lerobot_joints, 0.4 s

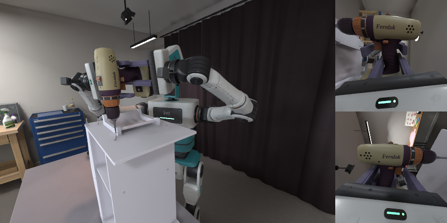R joints 96 18 -50 60 -46 59 52, 557 71 709, 3 100 1, -11 1 -99, 90. L joints 110 38 -77 68 -11 61 46, 519 32 729, 0 -100 2, 22 2 98, 47. Torso joints 401. Base. Camera 911 389 703, -87 -44 -22, -44 90 -3
{"right_j1.pos": 95.7, "right_j2.pos": 17.6, "right_j3.pos": -50.2, "right_j4.pos": 60.4, "right_j5.pos": -45.7, "right_j6.pos": 59.2, "right_j7.pos": 52.4, "right_grip.pos": 71, "left_j1.pos": 110.4, "left_j2.pos": 38.2, "left_j3.pos": -77.4, "left_j4.pos": 68.1, "left_j5.pos": -10.5, "left_j6.pos": 60.6, "left_j7.pos": 45.8, "left_grip.pos": 37, "t1.pos": 400.7, "forward.pos": 0.0, "left.pos": 0.0, "turn_left.pos": 0.0}

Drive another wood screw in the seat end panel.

{"right_j1.pos": 95.1, "right_j2.pos": 18.3, "right_j3.pos": -50.4, "right_j4.pos": 61.8, "right_j5.pos": -45.9, "right_j6.pos": 58.5, "right_j7.pos": 52.8, "right_grip.pos": 71, "left_j1.pos": 110.1, "left_j2.pos": 38.4, "left_j3.pos": -77.3, "left_j4.pos": 68.8, "left_j5.pos": -10.6, "left_j6.pos": 60.1, "left_j7.pos": 45.3, "left_grip.pos": 29, "t1.pos": 401.2, "forward.pos": -0.1, "left.pos": 0.1, "turn_left.pos": 0.0}
